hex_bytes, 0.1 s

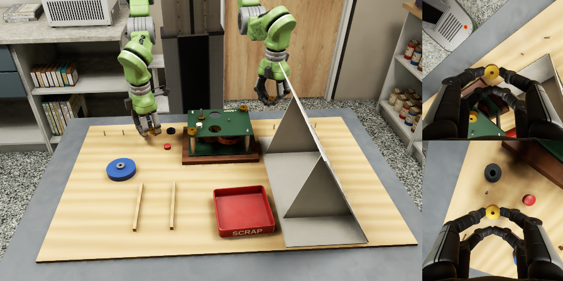R -214 654 894, 0 100 2, 54 1 -84, 19, tips 18 -17 146, 18 18 146, -18 5 141, -18 -5 142. L 183 591 968, -1 100 0, 81 1 -59, 19, tips 18 16 146, 18 -19 146, -18 -5 142, -18 5 142. Base. Camera 698, -1 61 79, 100 2 0

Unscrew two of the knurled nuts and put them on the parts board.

7FE8058427FB8017F5F8380080080080080080080080080080080080087388D8D38028047C6F74800800800800800800800800800800800800800800800
